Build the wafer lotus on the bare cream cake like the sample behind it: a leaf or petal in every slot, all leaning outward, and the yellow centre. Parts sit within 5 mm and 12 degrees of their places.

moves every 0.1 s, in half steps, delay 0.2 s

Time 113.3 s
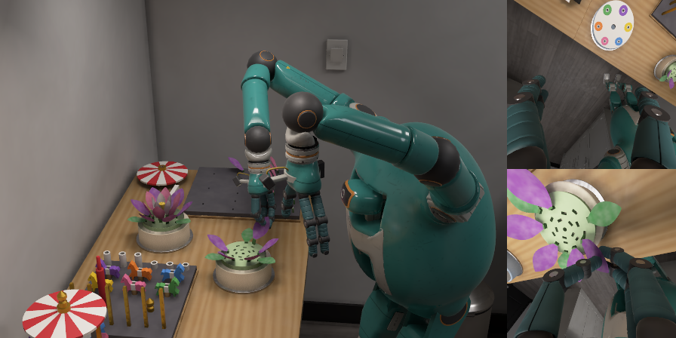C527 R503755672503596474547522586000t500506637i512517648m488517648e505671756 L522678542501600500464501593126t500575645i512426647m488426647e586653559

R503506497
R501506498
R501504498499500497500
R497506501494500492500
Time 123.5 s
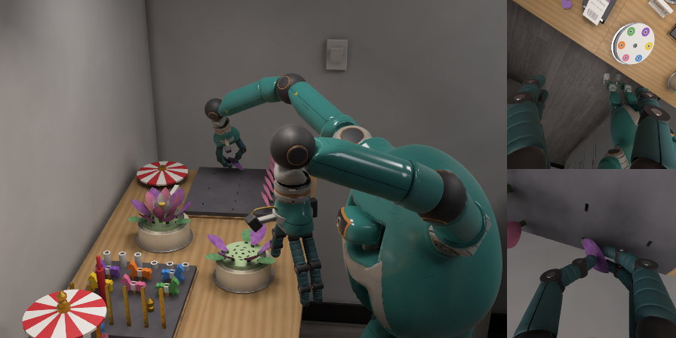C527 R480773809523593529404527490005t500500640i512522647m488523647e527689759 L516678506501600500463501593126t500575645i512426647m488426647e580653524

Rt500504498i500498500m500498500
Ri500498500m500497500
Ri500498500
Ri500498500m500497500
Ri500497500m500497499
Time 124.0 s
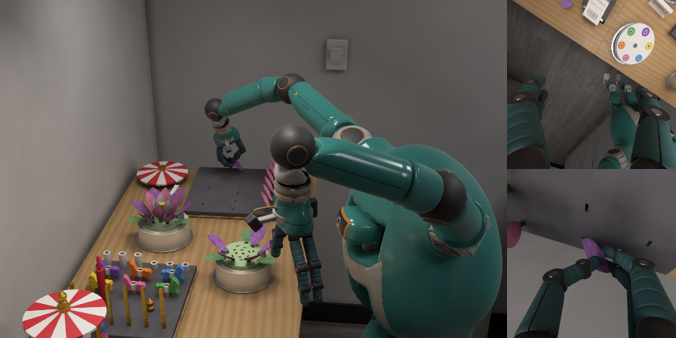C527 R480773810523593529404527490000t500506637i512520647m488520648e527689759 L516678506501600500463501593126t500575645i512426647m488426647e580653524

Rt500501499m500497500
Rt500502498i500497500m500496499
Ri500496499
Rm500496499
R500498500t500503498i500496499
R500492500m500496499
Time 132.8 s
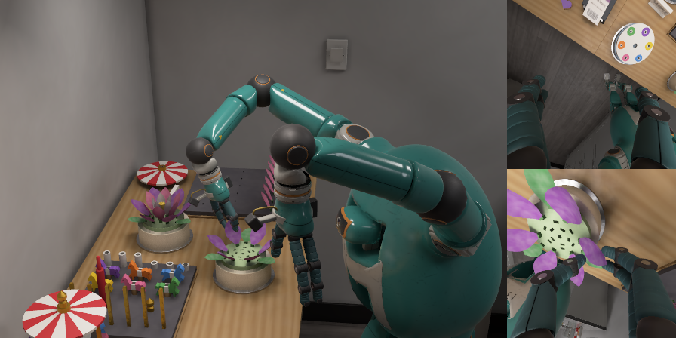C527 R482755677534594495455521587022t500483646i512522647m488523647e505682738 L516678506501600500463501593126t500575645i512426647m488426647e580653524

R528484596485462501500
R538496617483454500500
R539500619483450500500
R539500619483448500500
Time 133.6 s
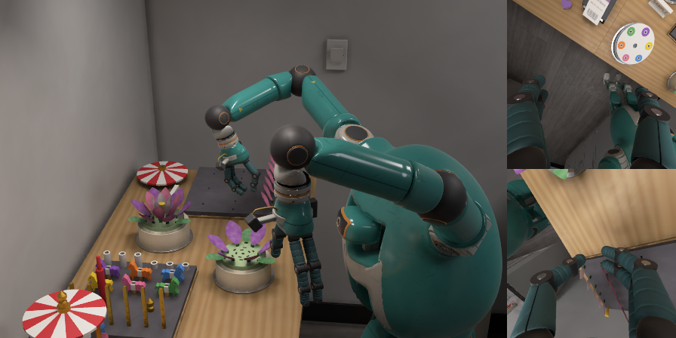C527 R495750722534594495413533537023t500483646i512522647m488523647e539685763 L516678506501600500463501593126t500575645i512426647m488426647e580653524

R528548579487466500500
R514554545494480500500
R503546516
R499526502
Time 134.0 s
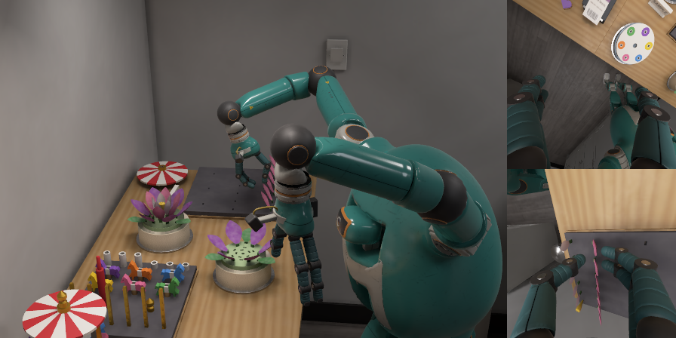C527 R501759740534594495407535511023t500483646i512522647m488523647e549686766 L516678506501600500463501593126t500575645i512426647m488426647e580653524

hold
hold
R499500497500500500500
hold
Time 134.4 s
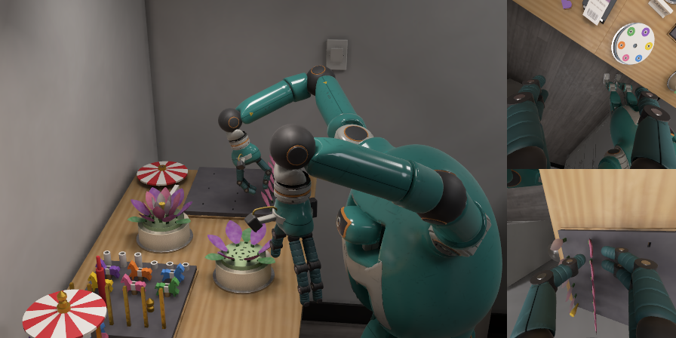C527 R501762740534594496407535511023t500483646i512522647m488523647e549686766 L516678506501600500463501593126t500575645i512426647m488426647e580653524

R500502500t500502500i500495500m500495500
R504512499m500494500
R510524497i500494500m500494500
R511526498t500502499i500499499m500498499
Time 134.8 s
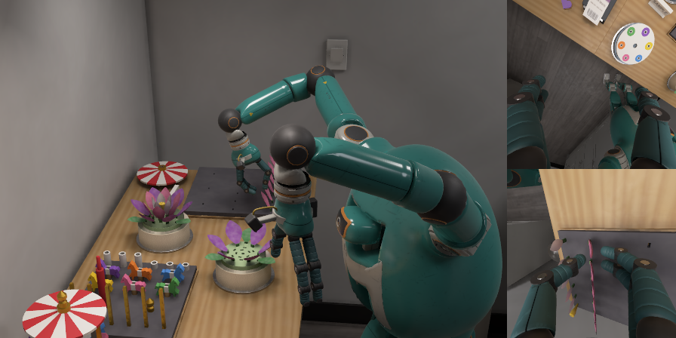C527 R501763740534594496407535511018t500484645i512519647m488519647e548686766 L516678506501600500463501593126t500575645i512426647m488426647e580653524

R509524499t500504499i500497499m500496499
R507518498t500499500i500498500m500498500
R505514498
R503508499
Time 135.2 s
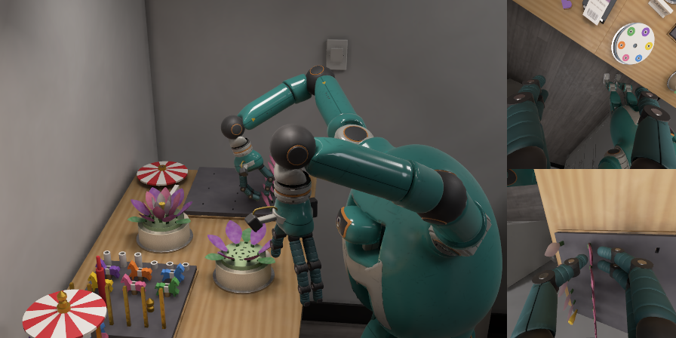C527 R503768740535594496407535511012t500487645i512516646m488515646e548686766 L516678506501600500463501593126t500575645i512426647m488426647e580653524

Ri500499500
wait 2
Rt500504500i500495500m500494500
hold
Rt500505500i500495500m500494500
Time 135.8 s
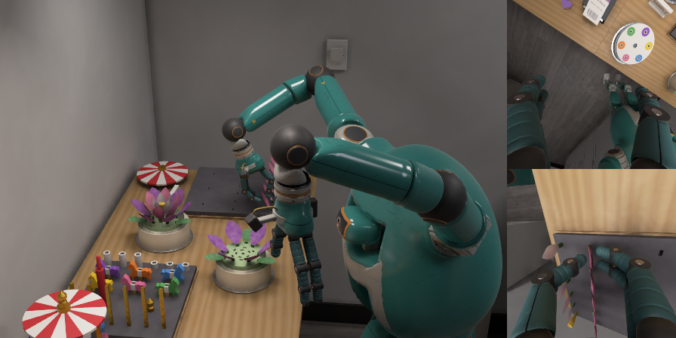C527 R503769739534594496407535511012t500485645i512514647m488514647e548686766 L516678506501600500463501593126t500575645i512426647m488426647e580653524

Rt500504500i500495500m500494500
Rt500504500i500495500m500494500
Rt500504500i500495500
Rt500502500
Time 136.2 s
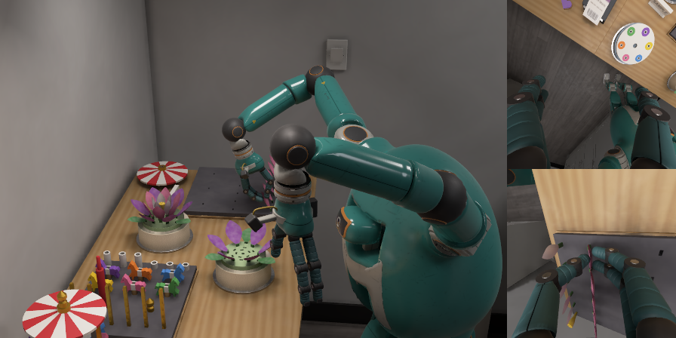C527 R503769739534594496407535511000t500491645i512507647m488506647e548686766 L516678506501600500463501593126t500575645i512426647m488426647e580653524

Rt500503499i500498499m500497498
Rt500504498i500498498m500496498
Rt500506498i500496498m500494498
Rt500505498m500495498
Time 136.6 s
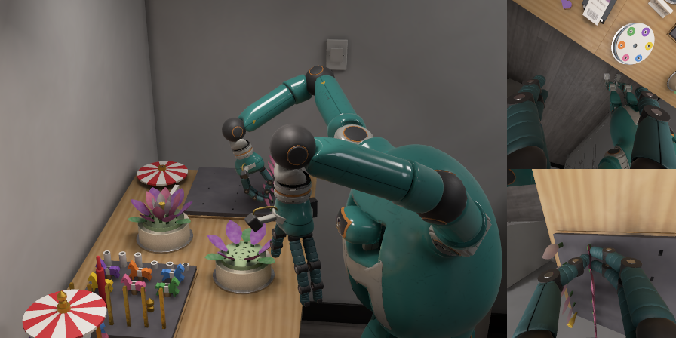C527 R503769739534594496407535511000t500491646i512506647m488505647e548686766 L516678506501600500463501593126t500575645i512426647m488426647e580653524

R500496500
R500488500
R500482500
R500478500
R500468500e511506504
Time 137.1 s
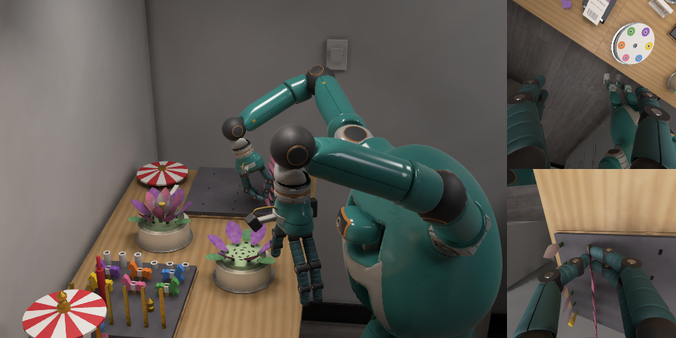C527 R503767740534594496407535511000t500492646i512506647m488505647e549686766 L516678506501600500463501593126t500575645i512426647m488426647e580653524

R500452500e515508505
R496434488498498499500e509506503
R488418466498494499500
R480428436497490501500
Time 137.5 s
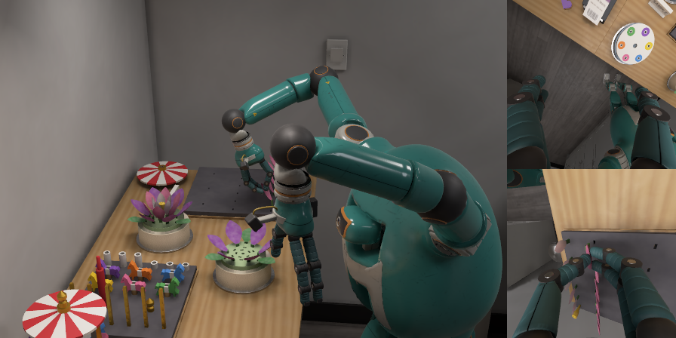C527 R503759739534594495407535511000t500492646i512506647m488505647e552687767 L516678506501600500463501593126t500575645i512426647m488426647e580653524

R470456407495484502500
R464478390493480502500
R464490384491480501500
R464496384491482501500
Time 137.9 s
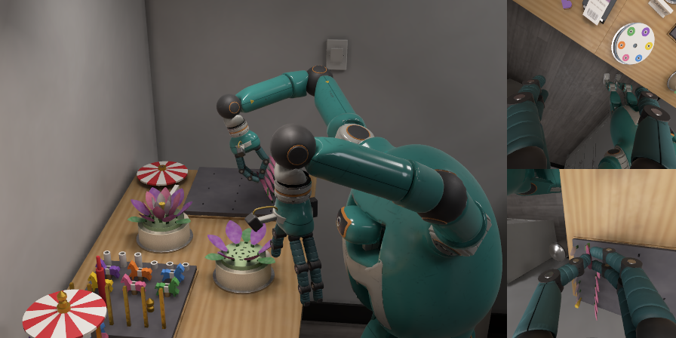C527 R498746723533594496406533500000t500492646i512506647m488505647e540685763 L516678506501600500463501593126t500575645i512426647m488426647e580653524

R464496384492482504500
R462494383492480504500
R462496381492480504500
R464496384492482504500e420484426
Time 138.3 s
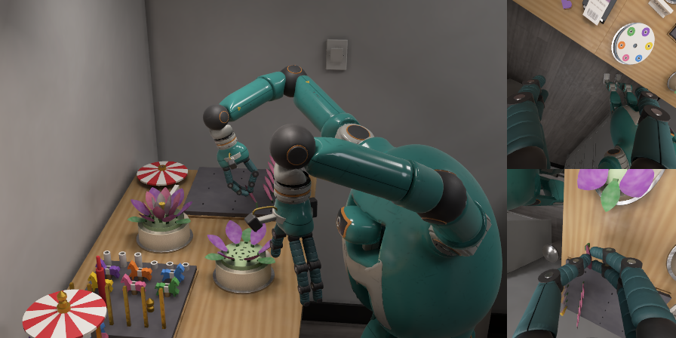C527 R490744697532594496406531484000t500492646i512506647m488505647e519682752 L516678506501600500463501593126t500575645i512426647m488426647e580653524

R464496384492480504500e427484418
R466500389492480504500e434490416
R469510399493484502500
R477524426496488501500
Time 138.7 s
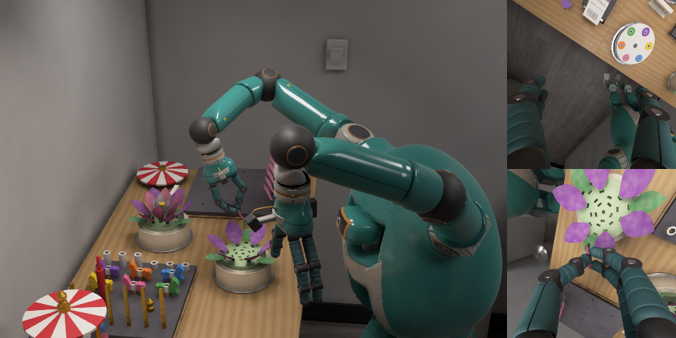C527 R482743671531595496410528468000t500492646i512506647m488505647e502679733 L516678506501600500463501593126t500575645i512426647m488426647e580653524

R488534462496494501500
R497532490497498501500
R500516500
hold
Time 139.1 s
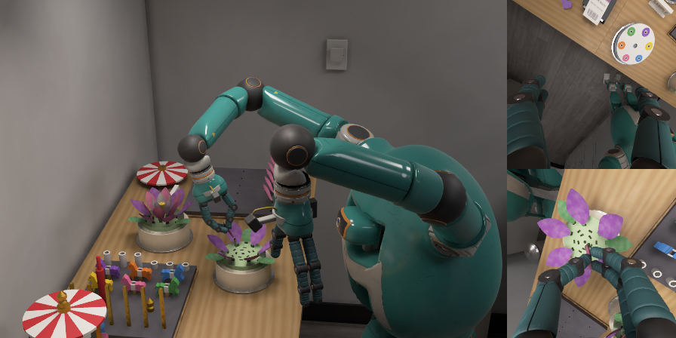C527 R478749657531595495412527461000t500492646i512506647m488505647e496681724 L516678506501600500463501593126t500575645i512426647m488426647e580653524

hold
R493508496499502502500
R489514490
R489514494
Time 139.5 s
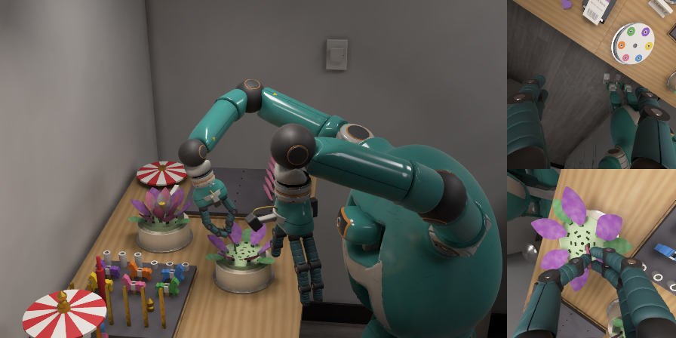C527 R478750657531595495412526460000t500492646i512506647m488505647e495682724 L516678506501600500463501593126t500575645i512426647m488426647e580653524

R496510501499500502500
R499508504
R499506504
R499504504
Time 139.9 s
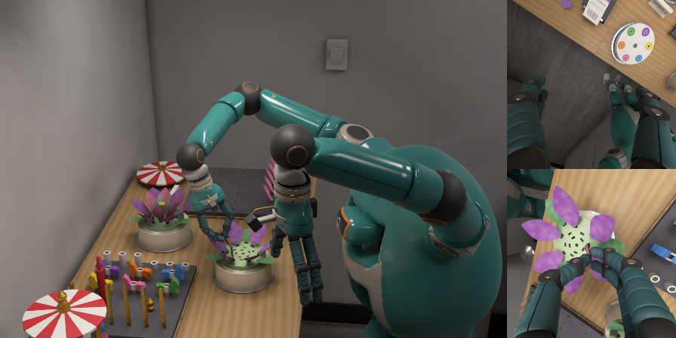C527 R476753656530595494411525461000t500492646i512506647m488505647e495683723 L516678506501600500463501593126t500575645i512426647m488426647e580653524

R501504503504500501500
R503506497509500503500
R506506489515500505500
R505510485516500508500
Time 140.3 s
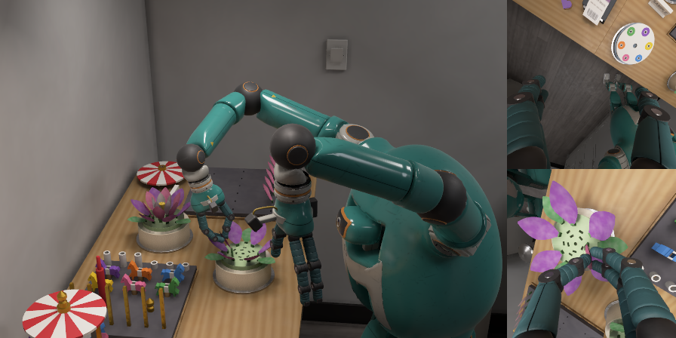C527 R476754657529596496411525462000t500492645i512506647m488505647e494683722 L516678506501600500463501593126t500575645i512426647m488426647e580653524

R505512485516500508500
R503508492511500504500
hold
hold
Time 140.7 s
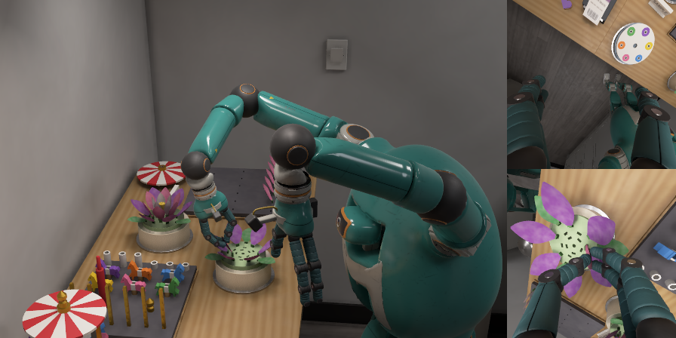C527 R477756654524597508410525464000t500492645i512506647m488505647e492682716 L516678506501600500463501593126t500575645i512426647m488426647e580653524

Rt500504498i500498499m500497499
Rt500501500i500499500m500499500
Rt500499500i500501500m500501500
Rt500498500i500502500m500502500
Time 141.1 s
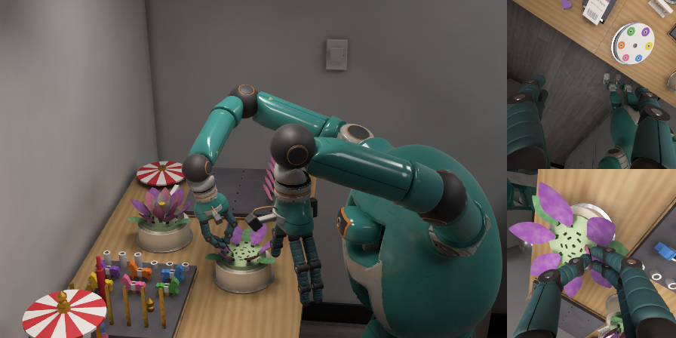C527 R477756654524597508410526465000t500492645i512506647m488505647e492682716 L516678506501600500463501593126t500575645i512426647m488426647e580653524

Rt500497500i500504500m500503500
Rt500496500i500505500m500504500
Rt500495500i500506500m500508500
Ri500505500m500507499
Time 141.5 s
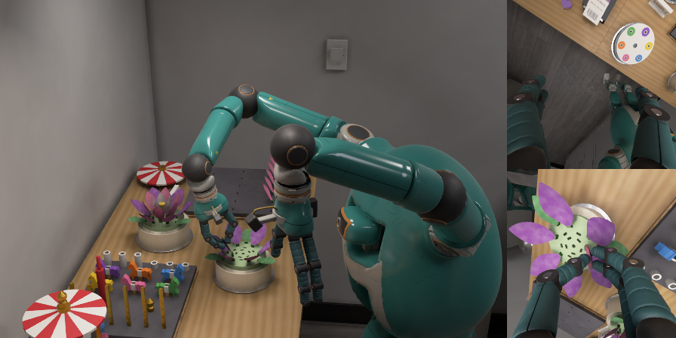C527 R477756654524597508410526465003t500488646i512510647m488508647e492682716 L516678506501600500463501593126t500575645i512426647m488426647e580653524

hold
Rm500502500
R500498500
R496488499
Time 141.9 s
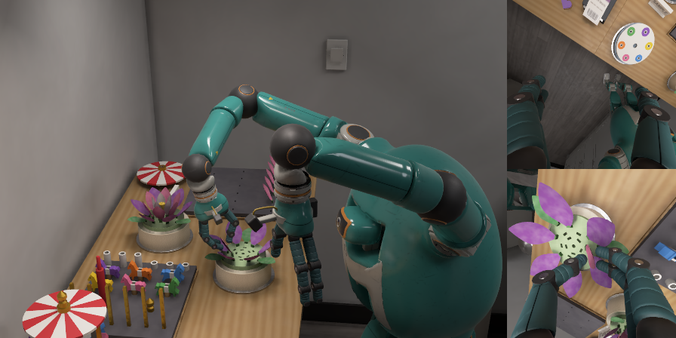C527 R477756654524597508410526465013t500485646i512514647m488514647e492682716 L516678506501600500463501593126t500575645i512426647m488426647e580653524

R492476497499500502500
R492462497498500506500e508478501
R494452498497500509500e514472509
R498452499495500515500e518474517
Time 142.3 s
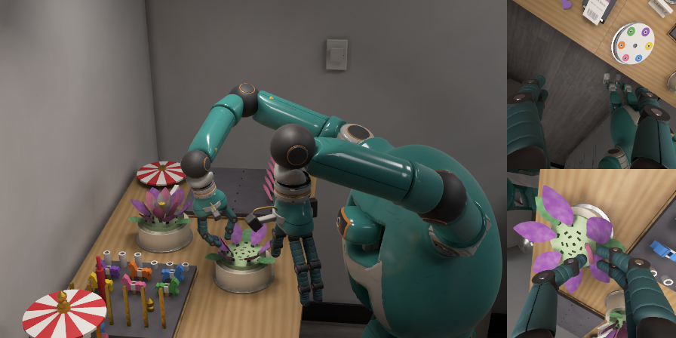C527 R476751654522597508410524465013t500485646i512515647m488515647e493680716 L516678506501600500463501593126t500575645i512426647m488426647e580653524

R500458500494500517500
R502474501496500511500
hold
hold
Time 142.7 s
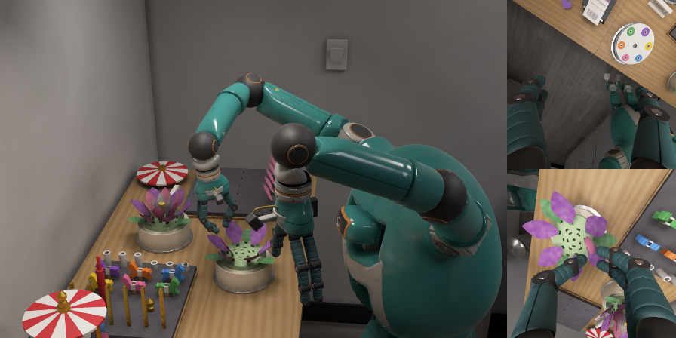C527 R476743654512599504408513464013t500485646i512515647m488515647e496675720 L516678506501600500463501593126t500575645i512426647m488426647e580653524

hold
B500500499
R500500500 B499498491
B499495476
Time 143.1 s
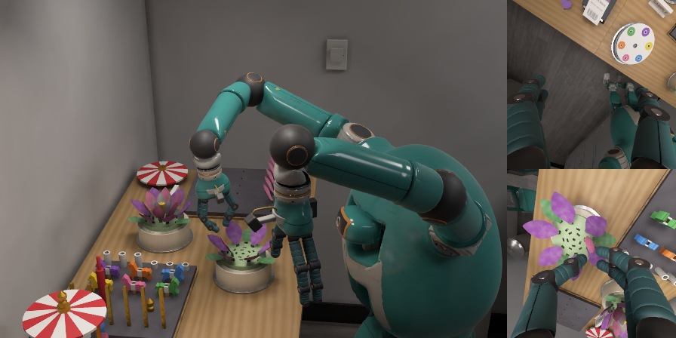C527 R476743654512599504408513464013t500485646i512515647m488515647e496675720 L516678506501600500463501593126t500575645i512426647m488426647e579653524

B498492460
B497490447
B497488438
B496488433
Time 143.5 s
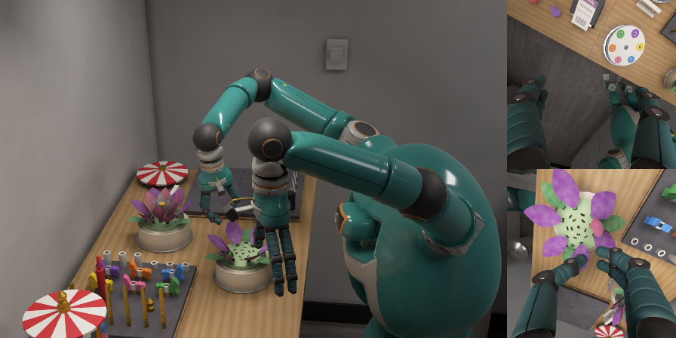C527 R478743670512599503404513475013t500485646i512515647m488515647e506675734 L501679519501600500474501597126t500575645i512426647m488426647e567653530

B496488434
B496488439
B497490448
B498493460
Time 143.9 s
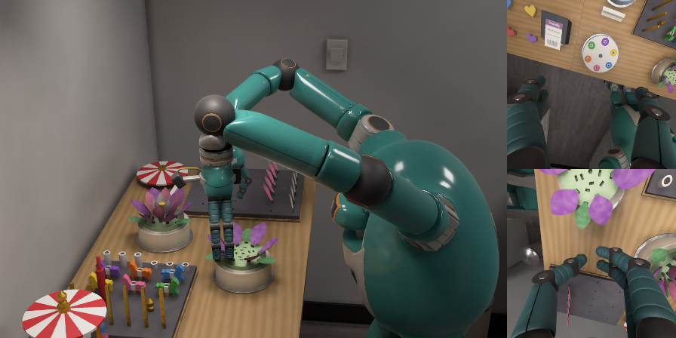C527 R486743699513599500401513494013t500485646i512515647m488515647e527675755 L479678546501600499494501600126t500575645i512426647m488426647e545653543

B499496476
hold
hold
hold
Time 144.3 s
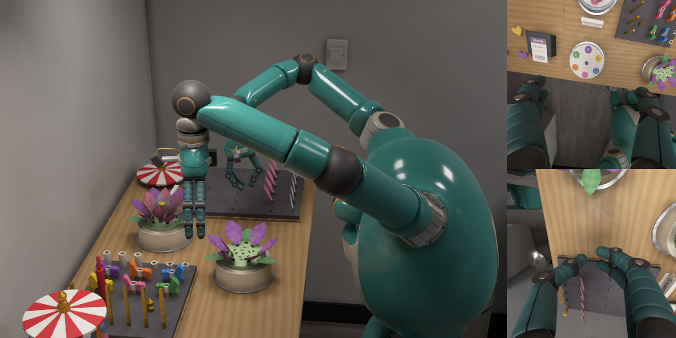C527 R492743710513599499401513502013t500485646i512515647m488515647e536675763 L472678558501600499502501600126t500575645i512426647m488426647e537653550

hold
hold
R503502510503520499500
R504502518505542498500
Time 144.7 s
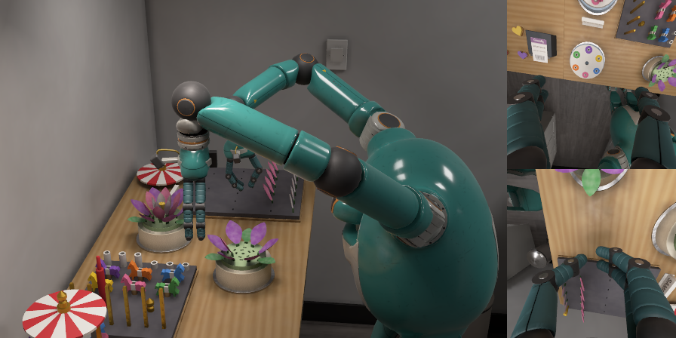C527 R491743709513599499401513502013t500485646i512515647m488515647e536675762 L472678558501600499502501600126t500575645i512426647m488426647e538653549

R507504530508562496500
R510506539513578494500
R510508544515586493500e521492513
R510506544515590494500e521494513
